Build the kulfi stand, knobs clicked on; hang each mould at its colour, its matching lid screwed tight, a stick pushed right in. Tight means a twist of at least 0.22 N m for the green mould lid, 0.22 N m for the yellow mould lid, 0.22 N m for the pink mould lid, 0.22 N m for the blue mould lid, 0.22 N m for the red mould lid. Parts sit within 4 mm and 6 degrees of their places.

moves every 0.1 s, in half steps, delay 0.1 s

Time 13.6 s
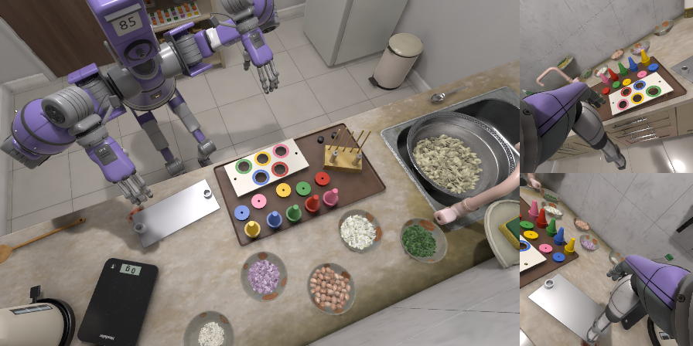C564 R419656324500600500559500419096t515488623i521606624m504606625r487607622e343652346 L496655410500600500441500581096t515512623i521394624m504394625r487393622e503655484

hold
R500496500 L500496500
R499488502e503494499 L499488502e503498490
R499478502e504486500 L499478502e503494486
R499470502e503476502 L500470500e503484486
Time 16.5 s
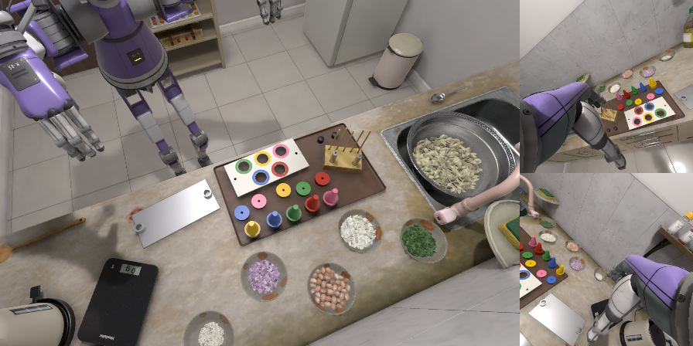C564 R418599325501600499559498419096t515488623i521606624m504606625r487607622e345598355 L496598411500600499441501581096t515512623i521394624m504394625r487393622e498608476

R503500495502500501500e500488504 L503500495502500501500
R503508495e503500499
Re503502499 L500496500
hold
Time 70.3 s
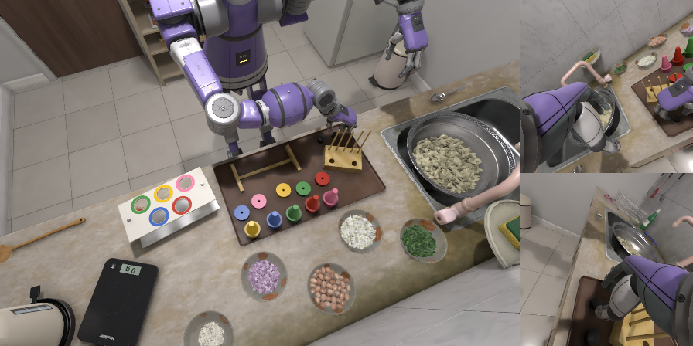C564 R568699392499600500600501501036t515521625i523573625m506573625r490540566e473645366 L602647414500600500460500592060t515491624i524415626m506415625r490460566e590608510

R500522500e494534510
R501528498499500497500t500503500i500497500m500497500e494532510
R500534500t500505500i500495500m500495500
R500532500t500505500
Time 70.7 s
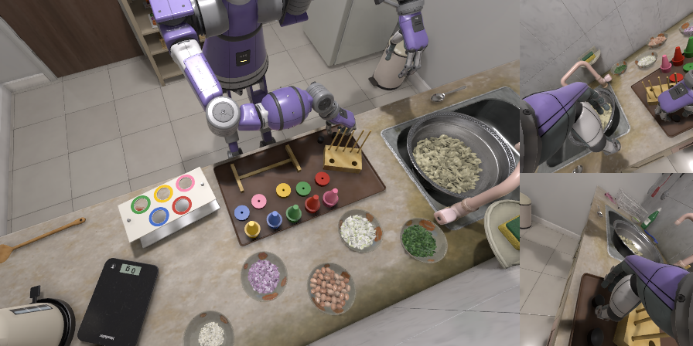C564 R568704392500600500600500501035t515522625i523572625m506572625r490540566e473651368 L602647414500600500460500592060t515491624i524415626m506415625r490460566e590608510

R500522500t500505500i500495500m500495500
Rt500504500i500495500m500495500
Rt500504500i500495500m500495500
Rt500504500i500495500m500495500
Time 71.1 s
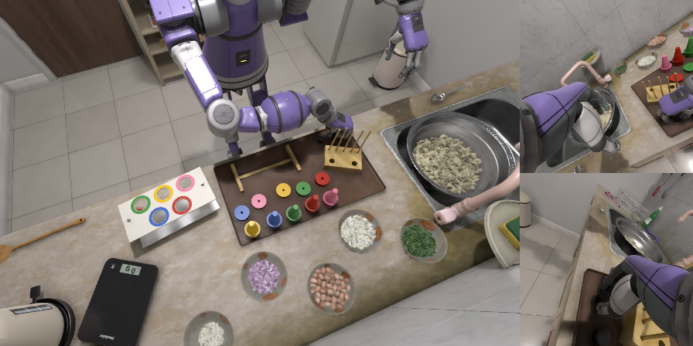C564 R568708392500600500600500501022t515528625i523565625m506566625r490540566e472653369 L602647413500600500460500592060t515491624i524415626m506415625r490460566e590608510

Rt500505500i500495500m500495500
Rt500500499i500500499m500495500
Rt501512496i499495498m500496498r500500499
Rt502524491i498489496m500491495r500500497
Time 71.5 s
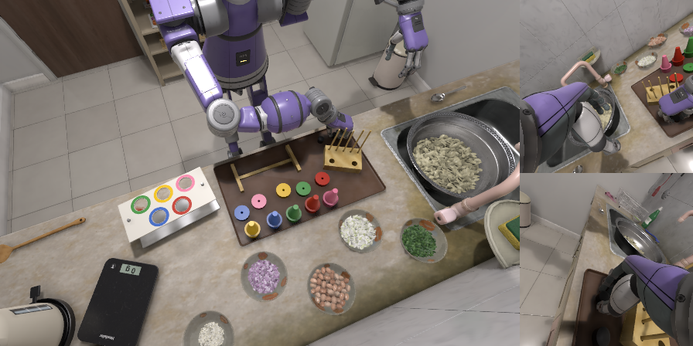C564 R568708392500600500600500501018t515529625i524562626m506561626r490540566e472653369 L602647414500600500460500592060t515491624i524415626m506415625r490460566e590608510

Rt502525492
Rt502521493r500500497
Rr500500497
Rm499490495
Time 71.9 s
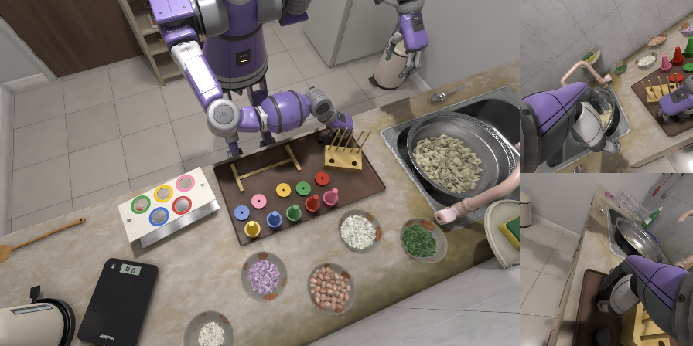C564 R568708392500600500600500501015t515532624i524562625m506562625r490540563e472653369 L602647414500600500460500592060t515491624i524415626m506415625r490460566e590608510

Rr500500497
R500492500
R500480500r500501497
R500462500502502501500
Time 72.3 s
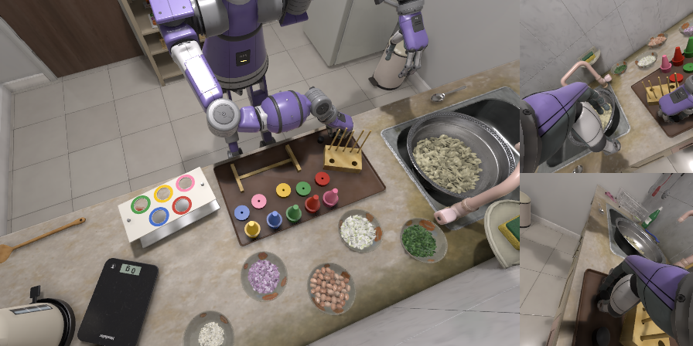C564 R568707392500600500600500501015t515532624i523562625m506561625r490540559e472653369 L602647414500600500460500592060t515491624i524415626m506415625r490460566e590608510

R498442499502504501500
R501418498502508501500m500491496r500501498
R498406499503512502500e507446483
R497400498504514500500e506422478
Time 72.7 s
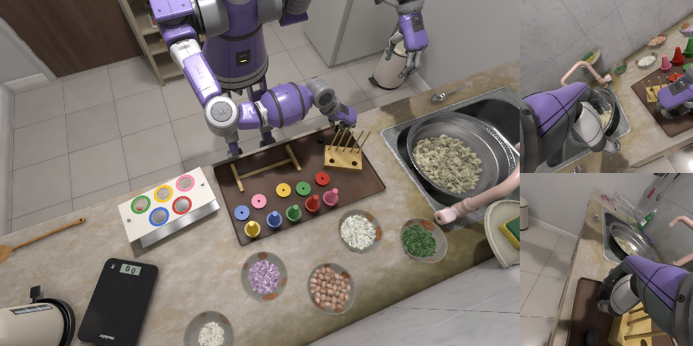C564 R568695392500600501600500498015t515532624i523562625m506561625r490541557e473647367 L602647413500600500460500592060t515491624i524415626m506415625r490460566e590608510

R488404493504516500500i498488496r500501499e498424480
R470422485503518502500e479448481
R449442473503518502500e458468476
R428470461503518502500t502522492m500490496e433486468
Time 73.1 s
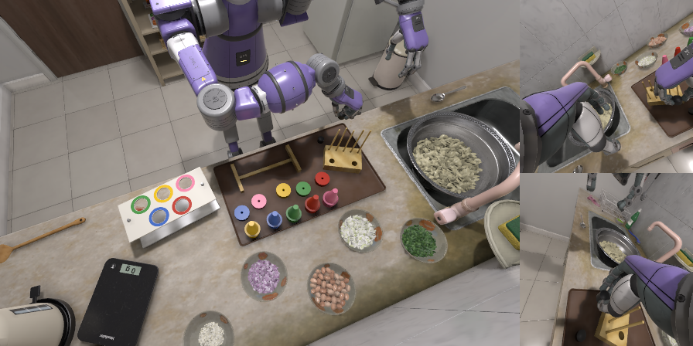C564 R565675391500600504599501486015t515532624i523562625m506561625r490543555e471633363 L602647414500600500460500592060t515491624i524415626m506415625r490460566e590608510

R413488455503516502500t502525491i498486496m500488495e416496470
R402496450503516502500t503528489i498485495m499487494e402512474
R402500450501516503500t503529488i498484494m499486493e400516482
R401504448501518503500e399510488
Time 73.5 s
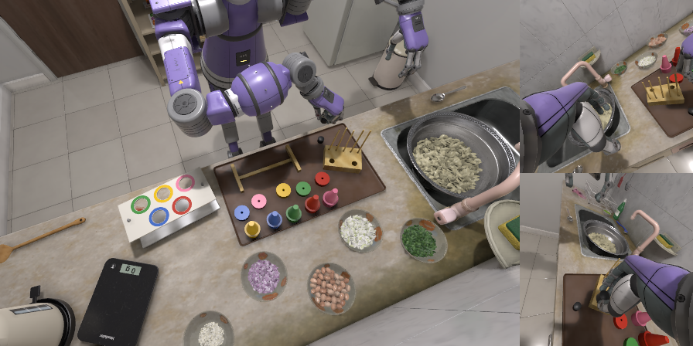C564 R547670381500600506596502474014t515532624i524562626m506562625r490543555e454632356 L602647413500600500460500592060t515491624i524415626m506415625r490460566e590608510

R399500447501518503500
R398502448501518503500
R402502450501516503500
R400500449501518503500
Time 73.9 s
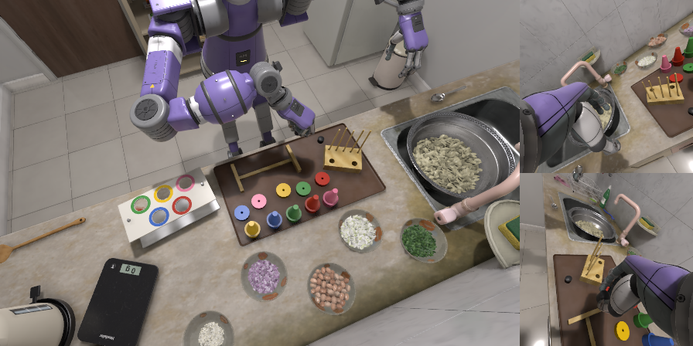C564 R525671370500600506592503461014t515532624i524561625m506561625r490543555e431634355 L602647413500600500460500592060t515491624i524415626m506415625r490460566e590608510

R402500450499518502500e396488525
R400502449499518502500
R400502449498518503500
R400506449496518502500
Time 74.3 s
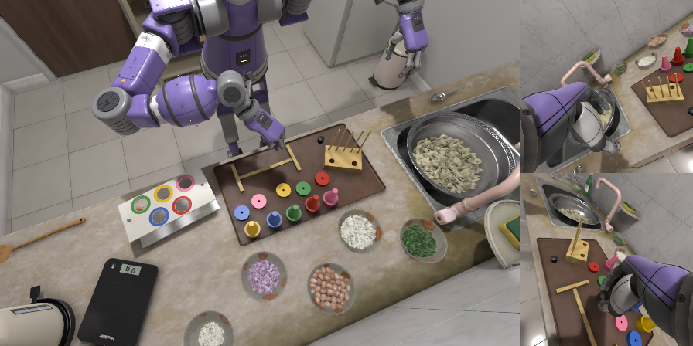C564 R503671359500600506586503449014t515532624i524561625m506561625r490543555e408632361 L602647414500600500460500592060t515491624i524415626m506415625r490460566e590608510

R400510449497518501500
R398514448497518501500
R403516451497518501500
R406518451495518501500
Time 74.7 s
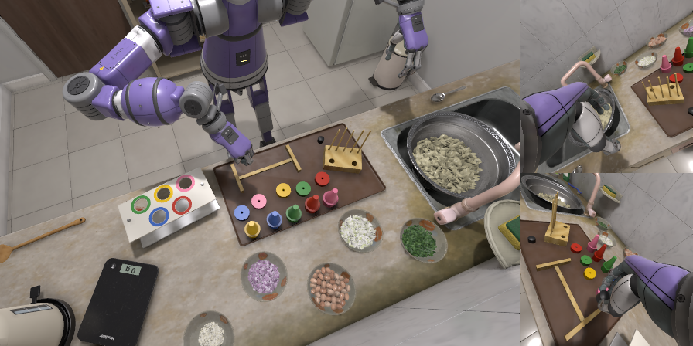C564 R481673348500600504578502438014t515532624i524561625m506561625r490543555e388631373 L602647413500600500460500592060t515491624i524415626m506415625r490460566e590608510

R404518450495518501500
R412518456496516500500
R426514464497514501500
R447510472497510501500t505529488i497484494
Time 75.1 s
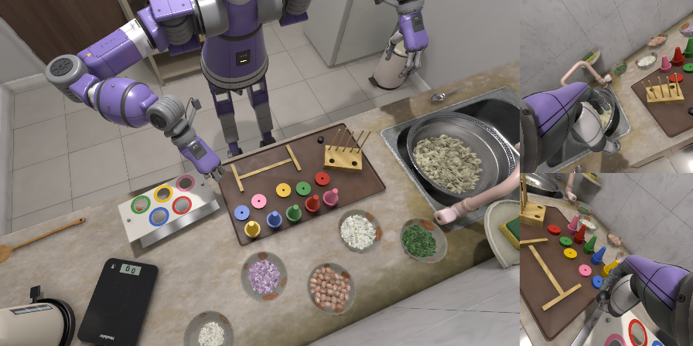C564 R461677338500600501569500428014t515532624i524561625m506561625r490543555e375628385 L602647414500600500460500592060t515491624i524415626m506415625r490460566e590608510

R467508481497506501500
R484504491
R497500498500502500500
hold
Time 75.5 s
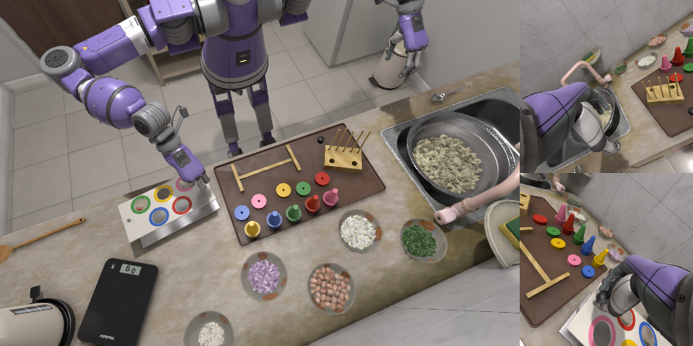C564 R453679334500600499566499425014t515532624i525561625m506561625r490543555e372627390 L602647414500600500460500592060t515491624i524415626m506415625r490460566e590608510

hold
R501508503
R499516502
R499518502
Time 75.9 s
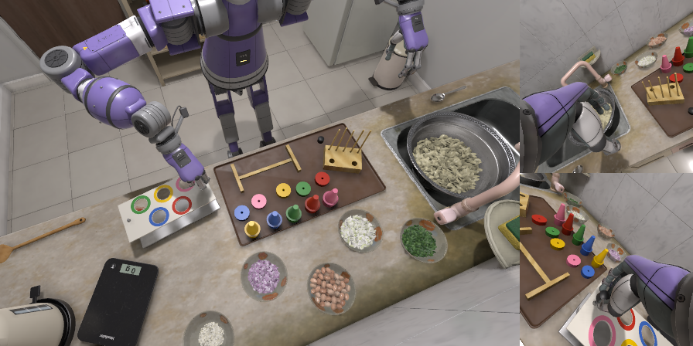C564 R453679334500600499565499424014t515532624i525561625m506561625r490543555e372627390 L602647414500600500460500592060t515491624i524415626m506415625r490460566e590608510

R499518502
R500516500
R500514500
hold
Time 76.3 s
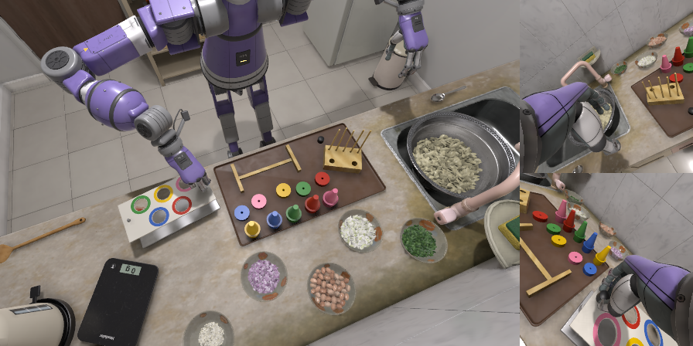C564 R453683334500600499565499424014t515532624i525561625m506561625r490543555e372628390 L602647414500600500460500592060t515491624i524415626m506415625r490460566e590608510

R500504500
hold
hold
R499506502
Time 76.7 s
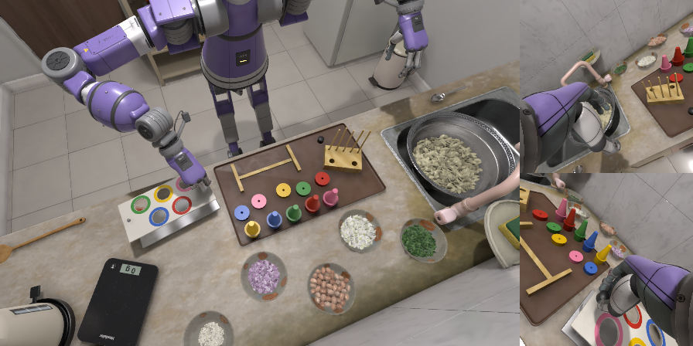C564 R453684334500600499565499424014t515532624i525561625m506561625r490543555e372628390 L602647414500600500460500592060t515491624i524415626m506415625r490460566e590608510

R499514502
R499516502
R499518502
R496524502t505529488m500488495
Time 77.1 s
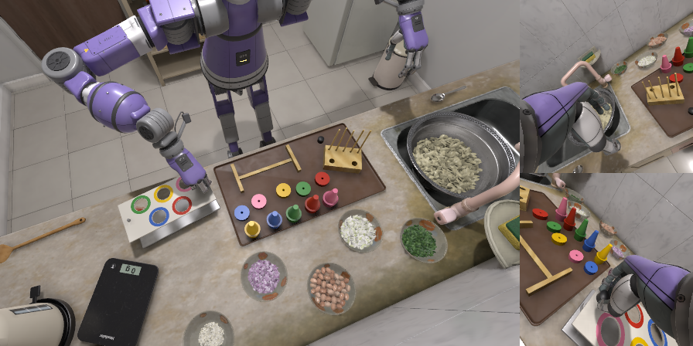C564 R453685334500600499565499424014t515532624i525561625m506561624r490543555e372628390 L602647414500600500460500592060t515491624i524415626m506415625r490460566e590608510

R496528502
R495534504t503529488i497486495m500487495
R495538504
R495536504
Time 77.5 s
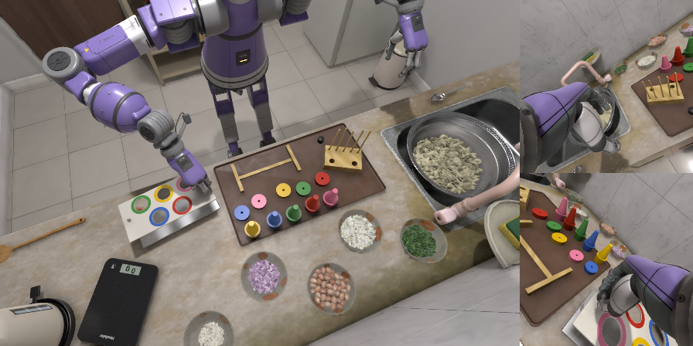C564 R453686334501600497565497424013t516532624i525560625m506561624r490543555e372629390 L602647414500600500460500592060t515491624i524415626m506415625r490460566e590608510

hold
R494536503
hold
hold
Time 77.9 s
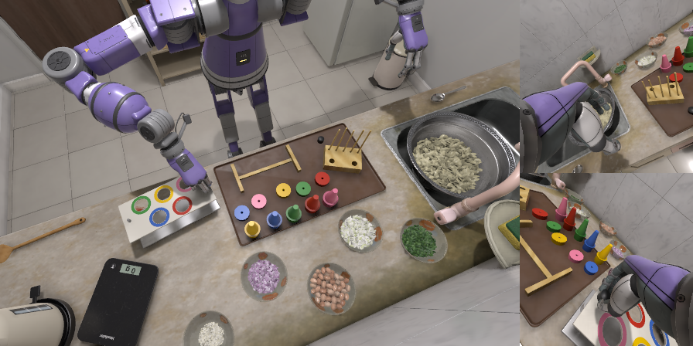C564 R453686334501600497565497424013t516533624i524560625m507561624r490543555e372629390 L602647414500600500460500592060t515491624i524415626m506415625r490460566e590608510

R496516502t502521493i498490497m499491497
R498498499t500506498i499497499m500497499
R499496497t500499500i500501500m500501500
R500498500t500499500
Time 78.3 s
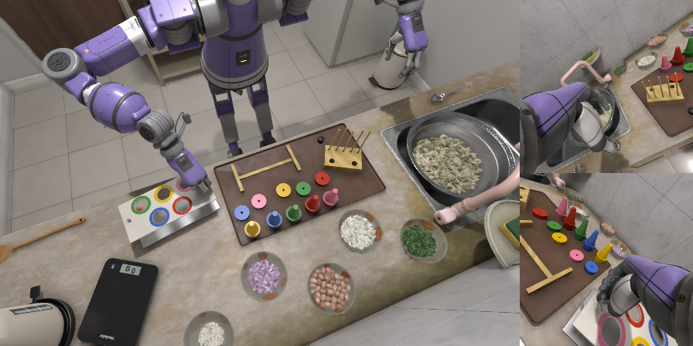C564 R453686334500600499565499424016t515531624i525562625m507562624r490543555e372629390 L602647413500600500460500592060t515491624i524415626m506415625r490460566e590608510

Rt501499500i500501500m500502500
Rt501499500i500502500m500502500
Rt500494500i500506500m500506500r500499502
Rt500493500i499508500m500508501r500499505
